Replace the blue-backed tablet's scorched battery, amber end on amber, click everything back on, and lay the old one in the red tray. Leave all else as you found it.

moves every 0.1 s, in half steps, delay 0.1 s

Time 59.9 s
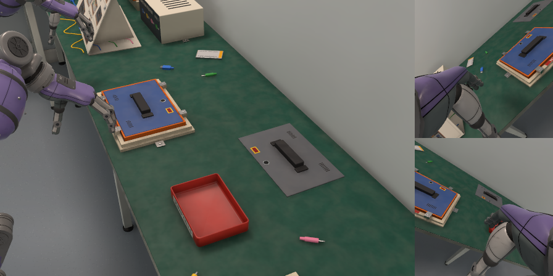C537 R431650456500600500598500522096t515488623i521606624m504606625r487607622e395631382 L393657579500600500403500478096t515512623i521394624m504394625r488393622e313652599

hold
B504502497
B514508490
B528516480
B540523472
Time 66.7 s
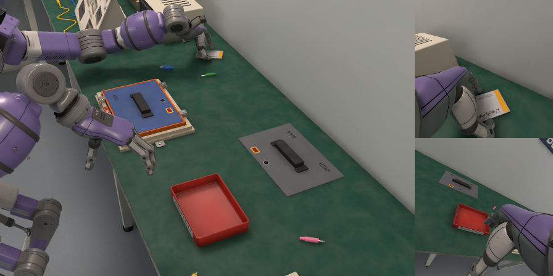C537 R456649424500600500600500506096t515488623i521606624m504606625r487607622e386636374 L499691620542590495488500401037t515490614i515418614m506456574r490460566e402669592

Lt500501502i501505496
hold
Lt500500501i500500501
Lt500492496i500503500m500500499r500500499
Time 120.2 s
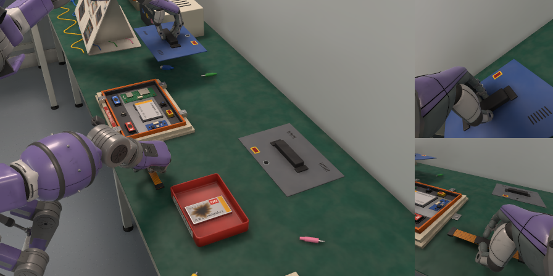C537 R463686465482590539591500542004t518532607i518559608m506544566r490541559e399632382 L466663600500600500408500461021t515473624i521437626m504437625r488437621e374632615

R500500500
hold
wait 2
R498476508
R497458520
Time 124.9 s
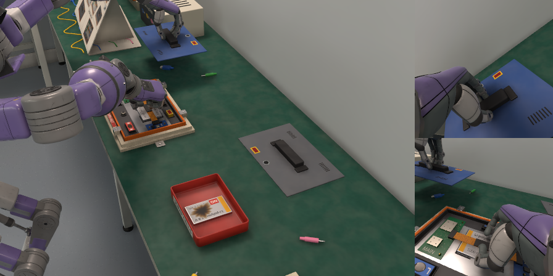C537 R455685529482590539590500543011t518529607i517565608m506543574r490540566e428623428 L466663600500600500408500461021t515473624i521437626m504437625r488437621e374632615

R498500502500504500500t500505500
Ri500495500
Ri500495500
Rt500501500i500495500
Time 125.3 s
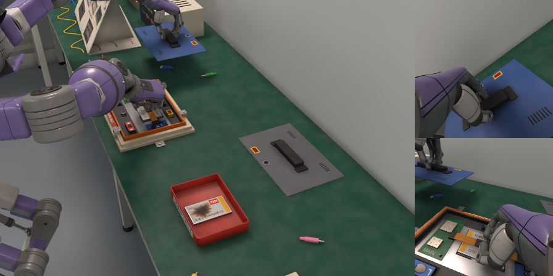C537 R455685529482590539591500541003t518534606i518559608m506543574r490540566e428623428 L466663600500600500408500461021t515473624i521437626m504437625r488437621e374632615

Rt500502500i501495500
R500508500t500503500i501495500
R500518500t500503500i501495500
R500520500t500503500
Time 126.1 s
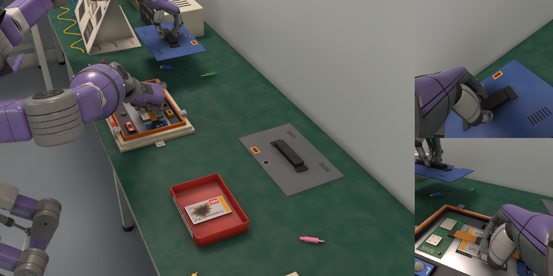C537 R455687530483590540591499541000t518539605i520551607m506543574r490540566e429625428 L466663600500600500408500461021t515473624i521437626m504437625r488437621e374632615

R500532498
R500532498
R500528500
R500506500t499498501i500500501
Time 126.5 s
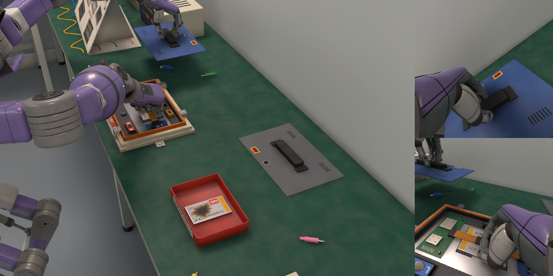C537 R454688530483590540591499541000t519539605i520551607m506543574r490540566e429626428 L466663600500600500408500461021t515473624i521437626m504437625r488437621e374632615

R500484500t499502499i500497498m500500499r500500499
R500480500t500507496i501492495m500500497r500500497
Rt501511494i502489493 Lt501486496r499502500
Rm500500497r500500497
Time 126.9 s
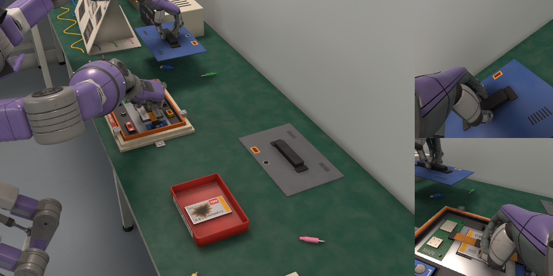C537 R454685530482591539591500541000t518539605i520550606m507543572r490540564e429624428 L466663600500600500408500461021t515473624i521437626m504437625r488437621e374632615

Rm500500497r500500497
R500494500t502511494 L500500496
R500468500t501506497i501497497m500500499r500500499e492472498 L495502472
R500440496t500496501i499508500m500500502r500500503 L488506446t500486496r501503499
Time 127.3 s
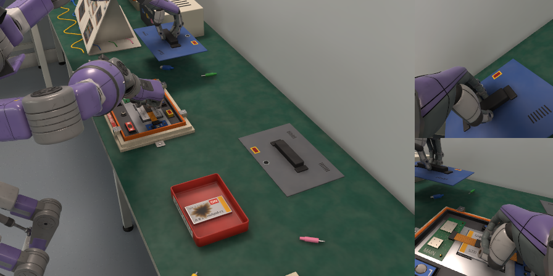C537 R454684530482590539591500541000t517540605i520550607m507544569r490540561e428623428 L466664599500600500408500461021t516473624i521437626m504437625r487438622e374632615

R505420482496500498500t500489501i498515501m500500505r500500505 L481510421
R510418460492500496500t500488501i498515501 L478512407
R519434431488500495500t500491501i498510501m500500502 L476512399500500498500e525488487
R522462411486500495500m500500501e475498437 L476512399e529486485
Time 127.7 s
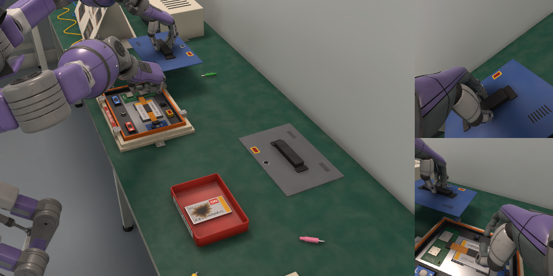C537 R456668524484592536591500541009t517530606i518564607m507543573r490540566e424614424 L462666582500600500408500461021t516473624i521437626m504437625r488438621e377632614

R526476399482500493500t500499500e475510431 L477512397e537486480
R527482395482500493500e475518433 L478514399e547486474
R527480395482500493500e471518437 L476514399498502500500e553484470
R525482395482500493500 L475514397e554484464
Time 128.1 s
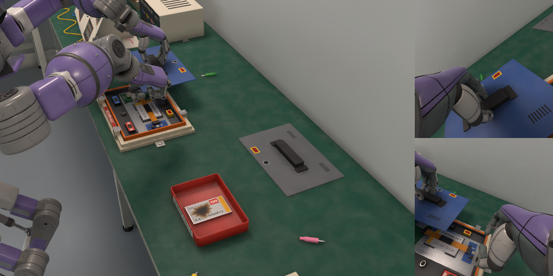C537 R462663502490596524591500541012t518528606i517566608m507543574r490540566e419614411 L458669560501600500408501461021t516473624i521437626m504437625r488438621e385629610

R526482399482500493500e470514449 L478512401e560484455
R528480399482500493500e472520453 L478512401e564484449
R528482399482500493500 L478514407e562488443
R526480399482500493500 L480518417t499486496r500502499e556492444
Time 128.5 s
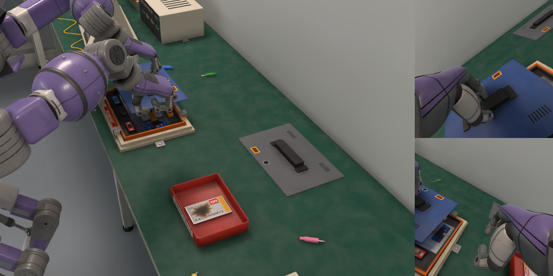C537 R468659480495599511591500541012t518528606i517566608m507543574r490540566e412618399 L453672539502600500408501461021t516473624i521437626m504437625r488438621e397626601

R522482409484500493500 L488530446e537506466
R521484423486500495500e481520473 L495536478e519514487
R512492457492500496500 L500524496e506512498
Le502504498
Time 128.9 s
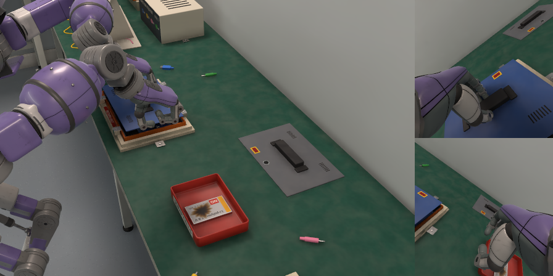C537 R473655461500600501591500541012t518528606i517566608m507543574r490540566e407620392 L451678530501600500408501461021t516473624i521437626m504437625r488438621e406626593

hold
hold
hold
R500500500
L500500502500502498500
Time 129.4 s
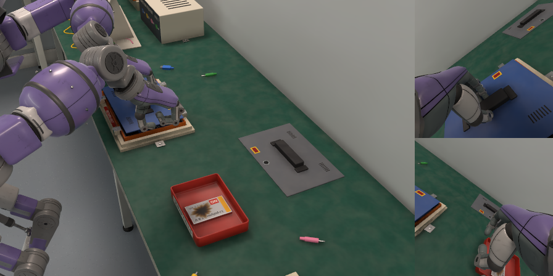C537 R473655461500600500591500541012t518528606i517566608m507543574r490540566e406621391 L451678530501600499408501461021t516473624i521437626m504437625r488438621e406627593

L498504502498504498500
L498506502498504498500
L500508500
L500510500
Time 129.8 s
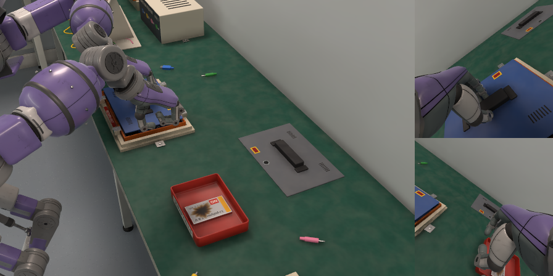C537 R473655461500600500591500541012t518528606i517566608m507543574r490540566e406621391 L451679530503600498407502463021t516473624i521437626m504437625r488438621e405627594

L500510500t498486496r500501500
L500508500
L500506500
L500504500
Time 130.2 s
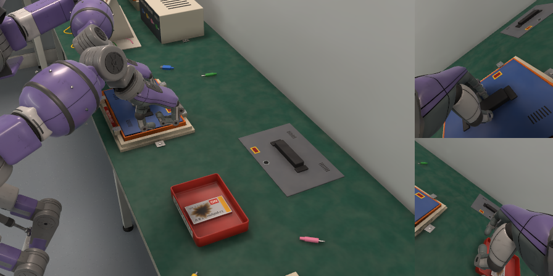C537 R473655461500600500591500541012t518528606i517566608m507543574r490540566e406621391 L451681530503600498407502463021t515473624i521437626m504437625r488438621e405629594

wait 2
Lt499493498i500504499m500502499
L500498500t500501500i500501500m500501500r500501500
L500496500i500499500m500499500r500499500
L500494500t500501500i500498500m500498500r500498500
Lt500501500i500497500m500497500r500497500
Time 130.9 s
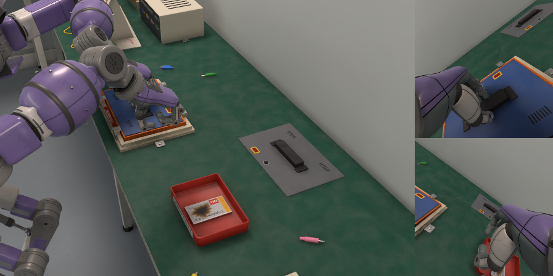C537 R473656461500600500591500541012t518528606i517566608m507543574r490540566e406621391 L451681530503600499407502463024t516475624i521436626m504437625r488438622e405629594

Lt500502500i500497500m500497500r500496500
Lt500508500i500489500m500490500r500489500
Lt500513500i500485499m500486500r500486500
Li500486499m500486500r500486500
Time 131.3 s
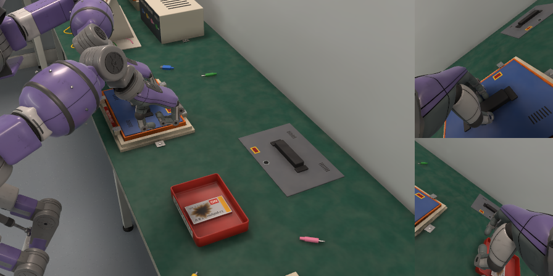C537 R473655461500600500591500541012t518528606i517566608m507543574r490540566e406621391 L451681530503600498407502463031t515478624i522432626m504432625r487432622e405629594

Lt500506500r500491500
L500506500
L500512500
L500514500
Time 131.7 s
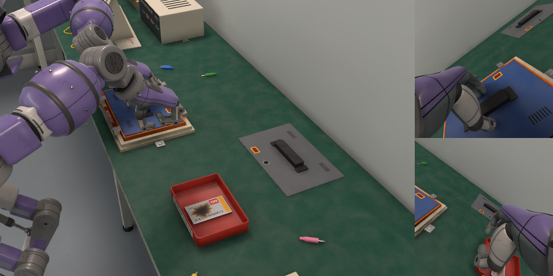C537 R473655461500600500591500541012t518528606i517566608m507543574r490540566e406621391 L451681530503600498407502463055t515488624i522418625m504419625r487418622e405629594

L498516500
L500520502
L500526502
L498532502t500500501
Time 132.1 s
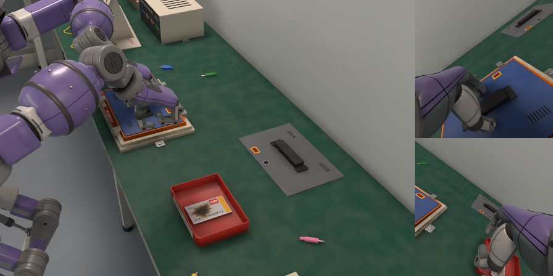C537 R473655461500600500591500541012t518528606i517566608m507543574r490540566e406621391 L451682530503600498407502463055t515488624i522418625m504418625r487418622e405630595

L498534500t500499501
L498536502m500499501
L498532502
L498512502e502496498
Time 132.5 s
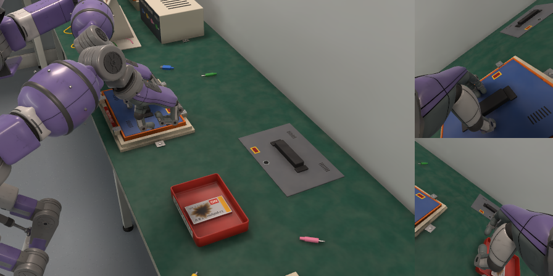C537 R473655461500600500591500541012t518528606i517566608m507543574r490540566e406621391 L451682530502600497407501463056t515489624i522418625m504419625r487418622e405630595

L498494502e500490498
L498490500t500499501e498490498
hold
Lt500500499
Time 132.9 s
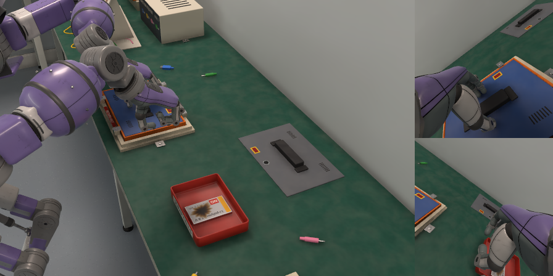C537 R473656461500600500591500541012t518528606i517566608m507543574r490540566e406621391 L451681530502600498407501463055t515488625i522418625m504418626r487418622e405628594

Lt500501499
Lt500499499i499503500m500503499r500503500
L500504500t500495500i499505500m500505499r500505500
L500506500m500505500r500505500
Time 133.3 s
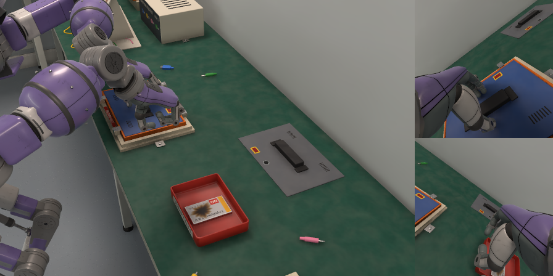C537 R473655461500600500591500541012t518528606i517566608m507543574r490540566e406621391 L451681530503600498407502463055t515488624i521418625m504418626r487418622e405628594

Lt500495500i500505500m500505500r500505500
L500502500t500496500i500505500m500504500r500505500
Lt500496500m500505500r500505500
Li500504500m500505500r500505500
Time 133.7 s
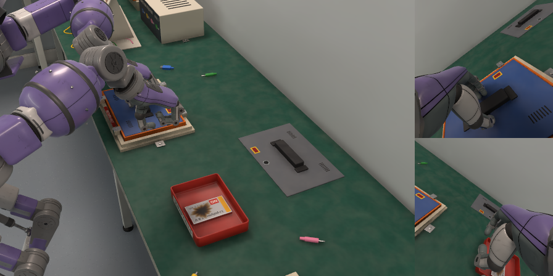C537 R473655461500600500591500541012t518528606i517566608m507543574r490540566e406621391 L451681530503600498407502463043t515482624i521424625m504424625r487425622e405628594

Lt500496500i500504500m500504500r500505500
Lt500496500i500504500m500505500r500505500
Lt500496500i500504500m500505500r500505500
Lt500496500i500504500r500505500
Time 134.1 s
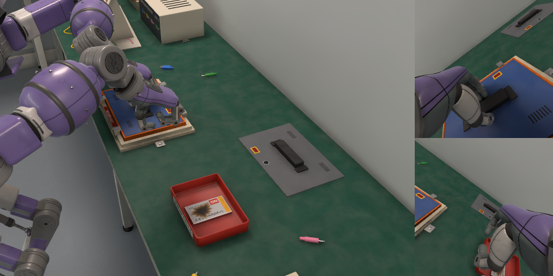C537 R473655461500600500591500541012t518528606i517566608m507543574r490540566e406621391 L451681530503600498407502463033t515478624i521429625m504430625r487431622e405628594

Lt500496500i500504500m500505500r500505500
Lt500496500i500504500m500505500r500505500
Lt500501500i500504500r500505500
Li500504500m500505500r500505500
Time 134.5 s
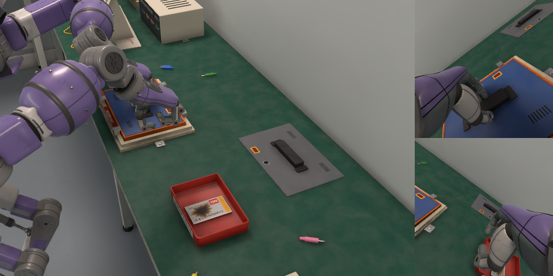C537 R473655461500600500591500541012t518528606i517566608m507543574r490540566e406621391 L451681530503600498407502463025t515475625i521434625m504436625r487437622e405628594

Li500504500m500499500r500500499
Lt500497500i501500500m500501500r500502499
L498498500t500492498i500501499m500501499
L498494500t501487497i500504498m500504498r500501500
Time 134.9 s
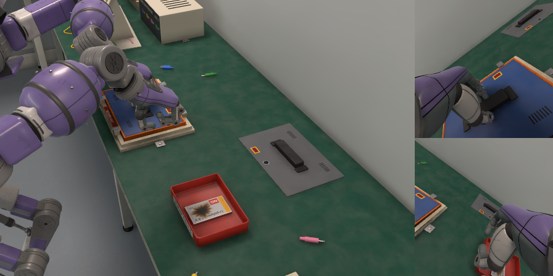C537 R473655461500600500591500541012t518528606i517566608m507543574r490540566e406621391 L451681530503600498407502463024t515476625i521436625m504437626r487438622e405628594

Lt501486497i499508498m500505498r501503499
hold
Lt500488497
Li500507498
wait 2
L500498500t500494499i500503499m500502499r500502499
Lt500499500i499500500m500499500r500499500
Lt500501500i500499500
L500492500t500501500i500498500m500498500r500498500
